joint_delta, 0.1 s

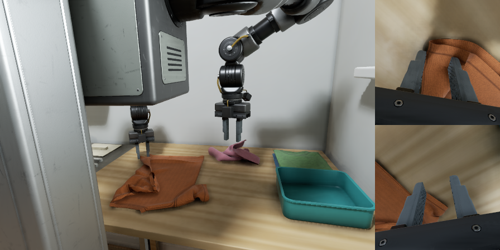R joints 99 32 -125 120 -60 -7 14, 430 -240 163, -1 -1 -100, -34 -94 1, 34. L joints 77 16 -117 72 -58 -3 0, 549 181 21, 0 0 -100, 53 -85 -1, 32. Torso joints 845. Base. Camera -300 -298 388, 93 28 -24, 28 -96 -5

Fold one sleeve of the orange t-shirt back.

L497498499494503500497500
